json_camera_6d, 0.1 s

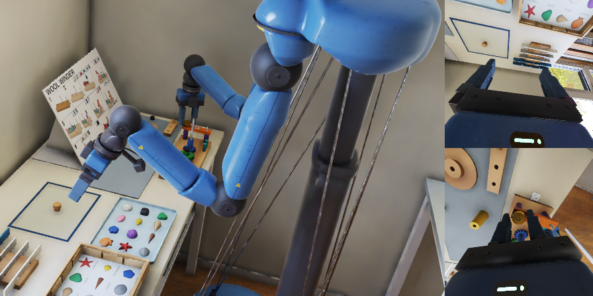R -130 -102 2080, -15 85 50, 94 -4 34, 35. L -343 90 1391, -55 67 50, -20 47 -86, 94. Base. Camera 1071, 15 -85 -50
{"right": {"position": [-0.130, -0.102, 2.080], "rotation": [-0.306, -0.524, 0.795, 0.941, -0.038, 0.337], "gripper": 0.035}, "left": {"position": [-0.343, 0.090, 1.391], "rotation": [0.813, 0.570, 0.121, -0.201, 0.469, -0.860], "gripper": 0.094}, "base": [0.000, 0.000, 0.000]}

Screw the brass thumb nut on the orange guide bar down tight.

{"right": {"position": [-0.130, -0.101, 2.080], "rotation": [-0.481, -0.506, 0.716, 0.864, -0.135, 0.485], "gripper": 0.000}, "left": {"position": [-0.343, 0.090, 1.391], "rotation": [0.813, 0.570, 0.121, -0.201, 0.469, -0.860], "gripper": 0.094}, "base": [0.000, 0.000, 0.000]}
